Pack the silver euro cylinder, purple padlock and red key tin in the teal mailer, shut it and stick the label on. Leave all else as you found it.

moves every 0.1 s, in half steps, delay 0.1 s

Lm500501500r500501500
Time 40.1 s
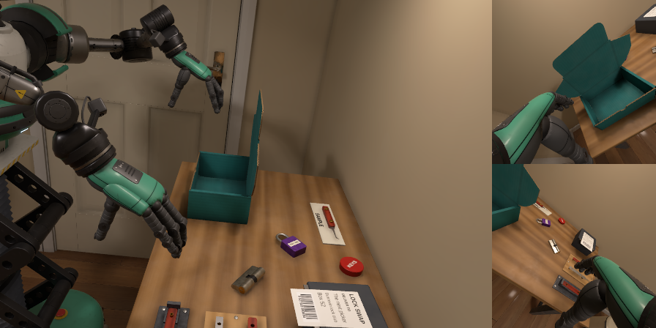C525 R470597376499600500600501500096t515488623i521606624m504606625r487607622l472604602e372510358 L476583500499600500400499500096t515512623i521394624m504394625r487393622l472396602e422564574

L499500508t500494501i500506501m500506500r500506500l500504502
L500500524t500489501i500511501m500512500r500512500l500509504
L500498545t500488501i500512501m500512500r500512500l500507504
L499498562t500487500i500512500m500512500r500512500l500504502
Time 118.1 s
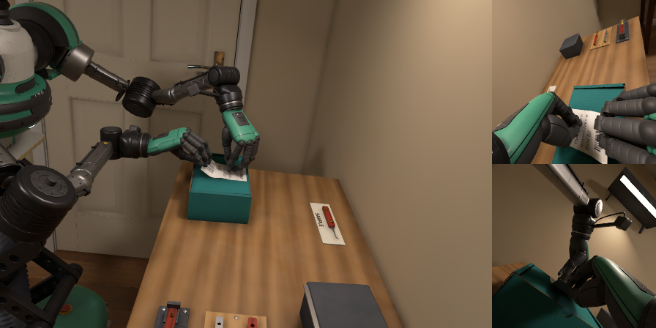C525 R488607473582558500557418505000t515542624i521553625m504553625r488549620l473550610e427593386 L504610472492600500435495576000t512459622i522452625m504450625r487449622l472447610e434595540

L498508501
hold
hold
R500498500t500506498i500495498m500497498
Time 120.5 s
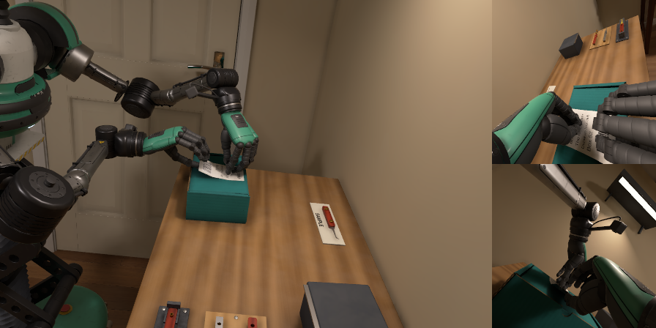C525 R485607473582557500557418505018t515530625i521563626m504563625r488563621l472566609e427593386 L503611472492600499435495576000t513457623i522450625m503451624r487449622l472447610e434595540

hold
hold
R492496485505500506500 Lt501500500
R484494469511498512500e484488463 Li499500500
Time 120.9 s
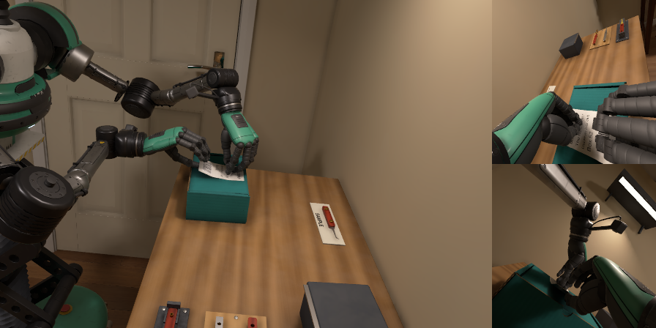C525 R485607473582558500558419505018t515530625i521563626m504563625r488563621l472566609e426593385 L503611472492600499435495576000t513457622i523450625m503451624r487449622l472447610e434595540

R486494454516496518500e477480446
R496496447518496521500e467476438
R514500440521496524500e461472434
R528504438521496524500e458466436
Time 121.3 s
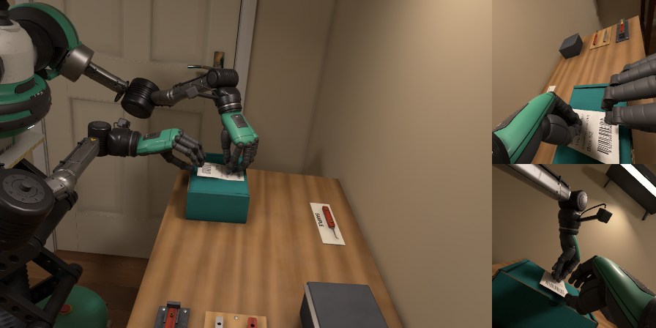C525 R483606463573568510568427497018t515530625i521563626m504563625r488563621l472566609e420588372 L503611472492600499435495576000t513458623i522450625m503451624r487449622l472447610e434595540

R532508443521496524500e458468443 Lm500499501
R529510451520498520500e463470455 L496508501
R518516469512498511500e475486474 L477508501
R507520486 L455508500
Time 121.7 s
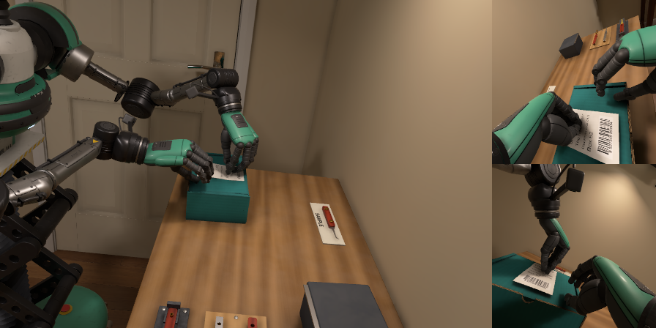C525 R488609452561576522579440489018t515530625i521563626m504563625r488563621l472566609e412583362 L503611472492600499435495576000t513458623i522450625m503450624r487449622l472447610e433596541

R500516497498500501500 L439508497
L432508495500498503500
Rt498494501 L438508496
Rt497493502 L448504498
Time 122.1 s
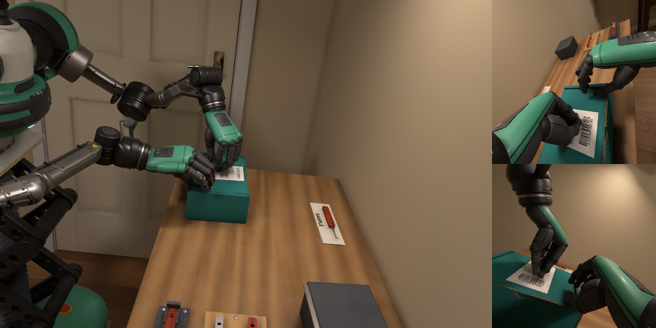C525 R488610451560576522580440489013t517535623i521563626m504563625r488563621l472566609e412583362 L490611471492600499434496575000t513458623i522450626m503450625r487449622l472447610e428601545

Rt497492502 L468504509
Rt497491502 L487504522m501500500
Rt496490502 L499504530
Rt496489502 L505502527m501501500
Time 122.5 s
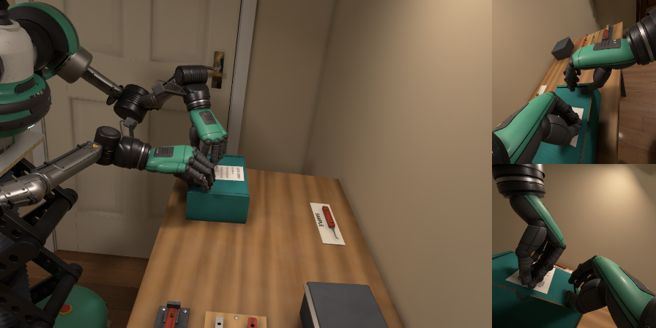C525 R488610451561576522579440489014t517535624i521563626m504563625r488563621l472566609e412583362 L484611474492600499434495575000t513458623i522450626m504450625r487449622l472447610e426603549

L521502518
Rt496488502 L539502508
Rt495487502 L554502504
L561502503
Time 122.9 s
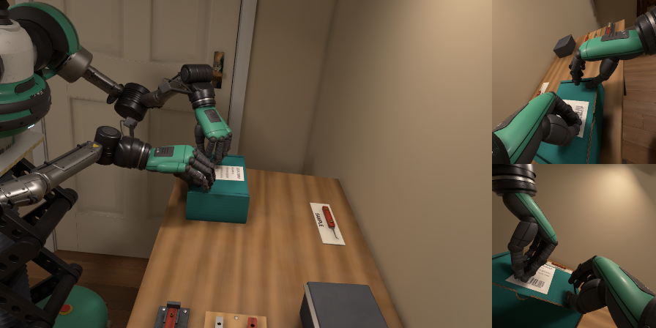C525 R488610452561576522579440489014t516534624i521563626m504563625r488563621l472566609e412583362 L489611477491600499435495575000t514458623i522450626m504451624r487449622l472447610e428601548

Rt495486502 L562502501
L562502501
Rt495485502 L558502503t501499499m499499501
L548502498
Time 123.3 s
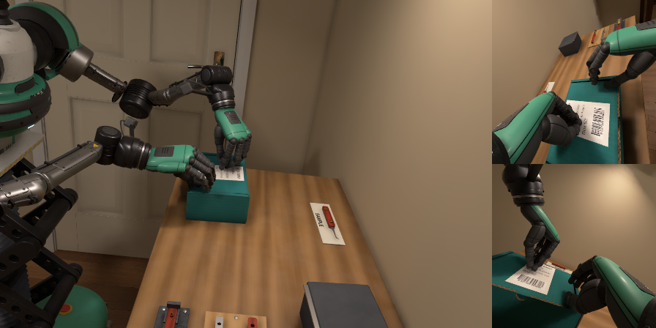C525 R489610452561576522579440489015t516533624i521563626m504563625r488563621l472566609e412583362 L502611477491600499435495575000t514458623i522450625m504452624r487449622l472447610e433595543

Rt494484502 L530504477
L514504456
Rt494483502 L505504445m500498501
L498504446
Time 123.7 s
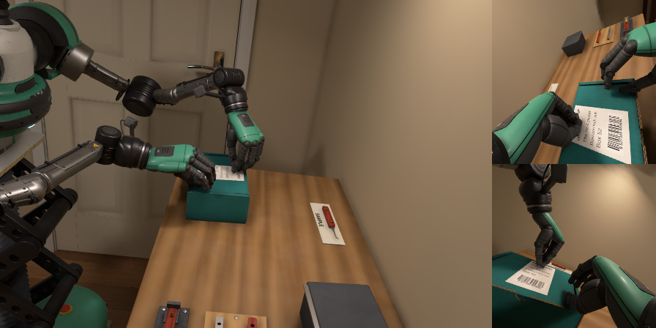C525 R489610452561576522579440489016t515533624i521563626m504563625r488563621l472566609e412583362 L507610472491600499434495575000t514459622i522451625m504452624r487449622l472447610e436593537

Rt494482502 L483504465
L464504486e492512521
Rt494482501 L448506498e485518534
Rt494481501 L442506500
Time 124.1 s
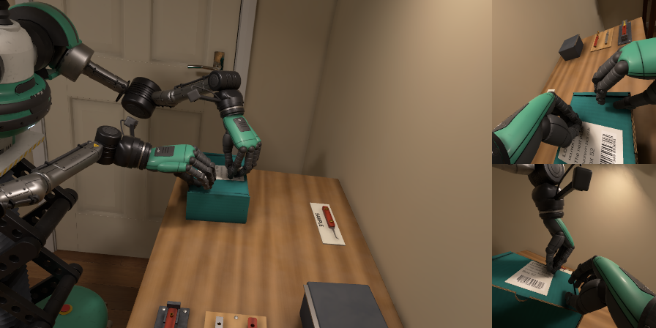C525 R489610452561576523579440489016t516532624i521563626m504563625r488563621l472566609e412583362 L502611466492600499434495575000t514459622i522450625m504451625r487449622l472447610e434594539

L439506500
L439506500t501498500
Rt494481502 L445504500m501500500
L455504500
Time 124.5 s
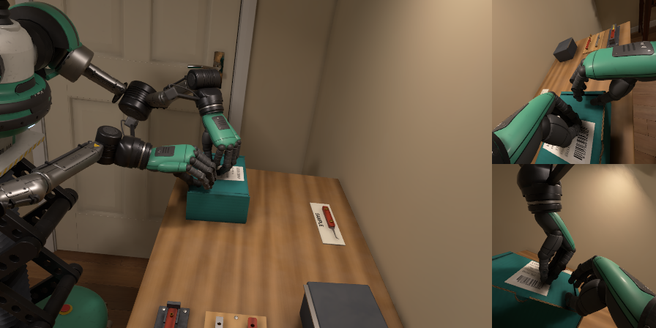C525 R489610452561576523579440489017t516531623i521563626m504563625r488563621l472566609e412583362 L489611466492600499434496575000t514458622i522450626m504451625r487449622l472447610e430600544

Rt493481502 L473504500
hold
Rt493481502 L499502498
Rt493480502
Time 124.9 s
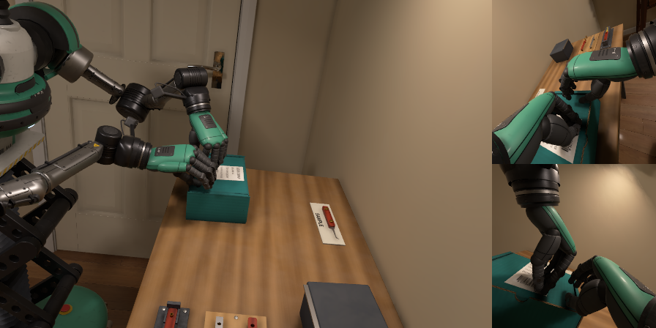C525 R489610452561576523579440489018t515531624i521563626m504563625r488563621l472566609e412583362 L485611466492600499434495575000t514458622i522449626m505450625r487449622l472447610e429601545

R500512497t494476502i500504500m500504500r500504500l500504500 L499500498t501499500
R500498497t494469501i500510500m500510500r500510500l500510500 L499488498t501507501i500493501m499492501r500492501l499493501
R499484496t494461498i500514500m500513500r500514500l500514500 L500472503t501522502i502477503m499479503r499480501l498483502
R498474483494500505500t495458495i500514500m500514500r500515500l501511500 L499458520500494497500t501530501i501472501m500470501r500470500l500474500
R499470466488500508500t497465494m500510500l501507500 L499456541499486493500t500524500i499480499m500478499r501478499
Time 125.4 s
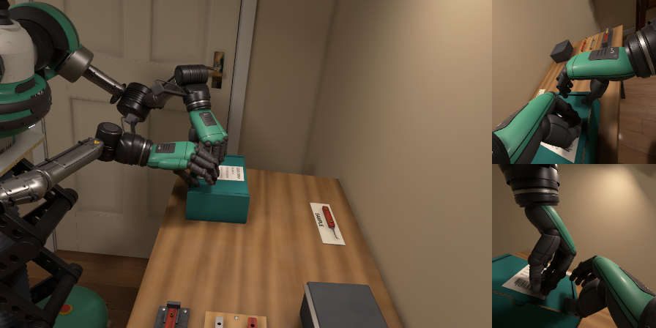C525 R489606451560577522580440489048t513512625i521575626m504575625r488576621l472578609e412581361 L484608467491600499434495575022t515472624i523434628m504435627r487435623l471434611e430599545

R506462449482500507500t498478495l500505500 L496458565499480490500i498488497m500488498r501488499
R516454439481498509500t499491497 L493462580499478487500t500504500l501493499
R526456432479498510500t502513503 L494470590499476487500
R532462433479498510500t503521504e479456479 L493480596501476489500i500499500
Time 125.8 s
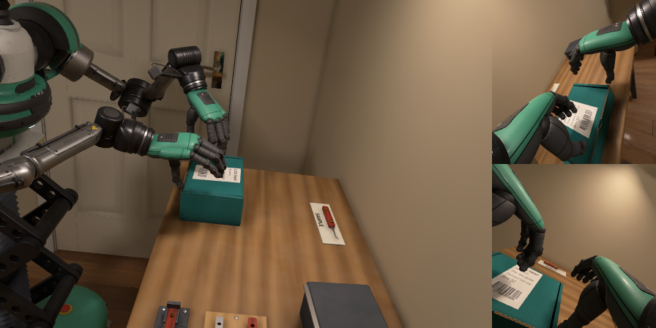C525 R491598439555583513583445497082t511485620i521582626m504582625r488583621l473584609e406572355 L484599481501600498424502564057t515490624i521418625m504418625r488418622l472417610e425599557

R531470441481498509500t503520503e484464485 L493484599501476489500t500499500
R523478453487500506500t502514501 L493486599499476487500
R512486474493500504500 L495486597499476487500
Rt501504500 L493486596501476489500
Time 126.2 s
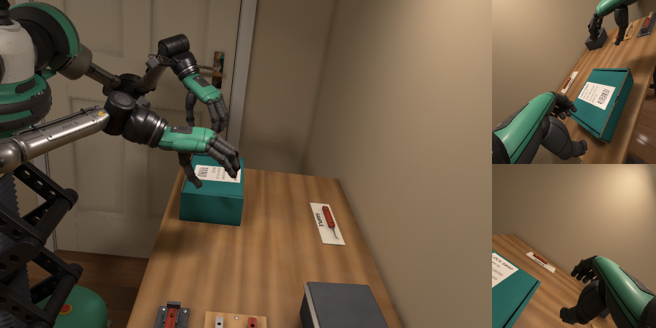C525 R497593427550587503587450504058t514509624i521582626m504582625r488583621l473585609e404567353 L483596502510599498414510550056t515489624i521417625m504418625r488417622l473415610e414599571

L496488583502480490500
L497492566501484492500
L498496537
L499498511
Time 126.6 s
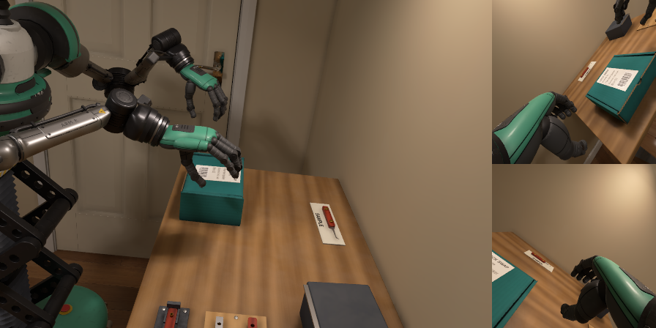C525 R497593427549587503587450504056t515511624i521582626m504582625r488583621l473585609e404567353 L482593518518598500409516537056t515489624i521417625m504418625r488417622l473415610e405598580

hold
hold
R500500500
hold
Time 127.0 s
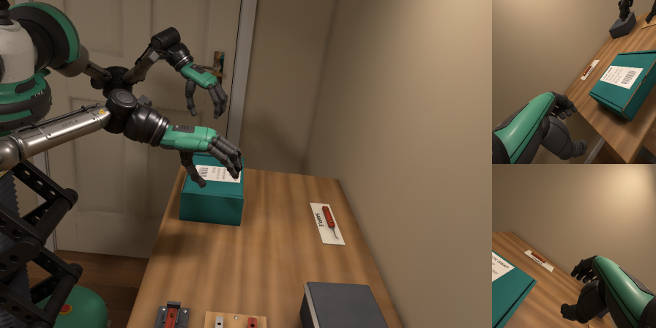C525 R497593427549587503587450504056t515512624i521582626m504582625r488583621l473585609e404567353 L482593519517598501409516537056t515489624i521417625m504418625r488417622l473415610e406598580

hold
hold
hold
hold
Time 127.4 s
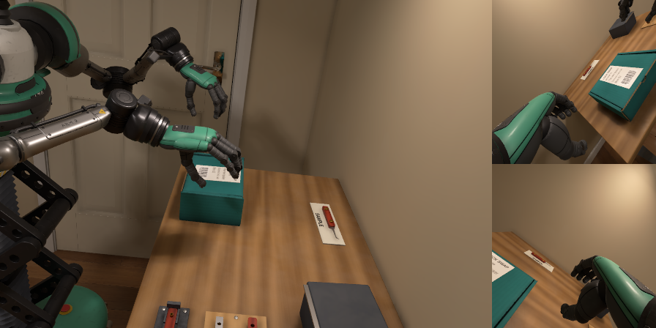C525 R497593427550587503587450504056t515512624i521582626m504582625r488583621l473585609e404567353 L482593519517598501409516537056t515489624i521417625m504418625r488417622l473415610e406598580

hold
hold
hold
hold
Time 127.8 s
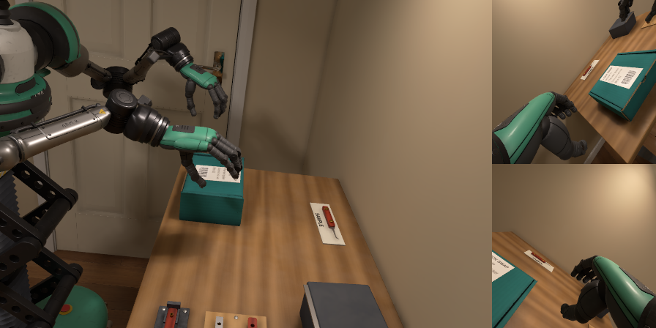C525 R497593427550587503587450504056t515512624i521582626m504582625r488583621l473585609e404567353 L482593519517598501409516537056t515489624i521417625m504418625r488417622l473415610e406598580

done
